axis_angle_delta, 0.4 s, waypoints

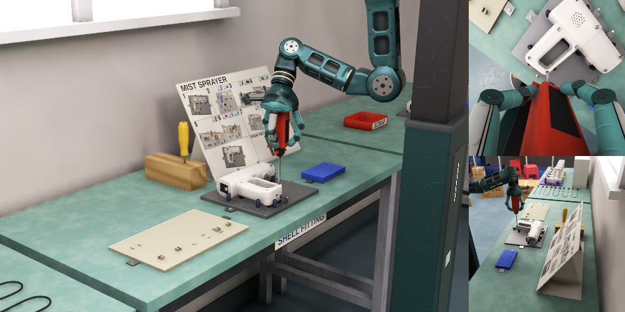R 277 95 184, 1 -2 -100, 7 -100 2, 38, tips 0 -23 150, 26 15 151, -25 15 152. Base. Camera -481 1586 674, 49 -82 -30, -86 -52 0

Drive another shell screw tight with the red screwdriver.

position: 0.0 0.0 0.9; rotation: 0.04 -0.04 1.00 2.5; gripper: 2.3; thumb: 0.0 2.5 -1.4; index: -3.7 -2.1 -2.3; middle: 3.7 -2.1 -2.4
base: 0.0 0.0 0.0
